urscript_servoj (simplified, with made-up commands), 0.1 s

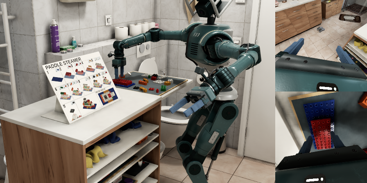R joints 87 39 -96 74 -90 81 -115, 558 -254 941, 0 0 -100, -50 -86 0, 61. L joints 69 104 -82 56 -33 32 109, 356 837 1098, 82 33 -47, 23 -94 -25, 110. Torso joints 435. Base. Camera 570 1891 1506, -6 -95 -30, -100 6 0
right: servoj([1.5156, 0.6796, -1.6770, 1.2887, -1.5739, 1.4213, -2.0020])
right: rq_move(114)
left: servoj([1.2045, 1.8113, -1.4286, 0.9832, -0.5732, 0.5604, 1.8988])
left: rq_move(0)
set_torso([0.435])
set_base([0.000, 0.000, 0.0000])

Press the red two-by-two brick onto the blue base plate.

left: servoj([1.2041, 1.8115, -1.4283, 0.9841, -0.5737, 0.5598, 1.8994])
set_base([0.000, 0.000, 0.0001])
